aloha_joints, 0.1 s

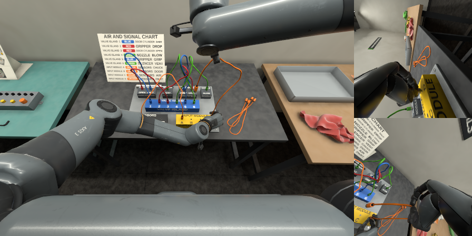R joints 111 63 -97 124 74 -93 90, 540 -138 427, -8 -33 -94, 96 -27 1, 0, tips 18 36 108, 24 52 110, 6 45 63, -14 43 56. L joints 62 13 -107 75 -26 -42 64, 522 -185 83, 75 1 -66, -16 97 -16, 2, tips 15 -39 122, 24 -53 124, 6 -61 127, -13 -50 121. Torso joints 773. Base. Head 0 57. Camera 118 0 714, 54 0 -84, 0 -100 0
[1.077, 0.235, -1.874, 1.317, -0.455, -0.734, 1.114, 0.02, 0.015, -0.039, 0.122, 0.024, -0.053, 0.124, 0.006, -0.061, 0.127, -0.013, -0.050, 0.121, 1.945, 1.105, -1.693, 2.164, 1.296, -1.622, 1.576, 0.00, 0.018, 0.036, 0.108, 0.024, 0.052, 0.110, 0.006, 0.045, 0.063, -0.014, 0.043, 0.056, 0.773, 0.000, 0.000, 0.000, -0.001, 0.999]

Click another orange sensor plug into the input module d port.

[1.073, 0.231, -1.875, 1.296, -0.459, -0.723, 1.121, 0.00, 0.022, -0.071, 0.105, 0.022, -0.033, 0.114, 0.006, -0.044, 0.118, -0.013, -0.049, 0.121, 1.943, 1.103, -1.694, 2.158, 1.295, -1.619, 1.572, 0.00, 0.018, 0.043, 0.105, 0.023, 0.045, 0.106, 0.006, 0.045, 0.064, -0.013, 0.043, 0.056, 0.772, 0.000, 0.000, 0.000, 0.000, 0.999]
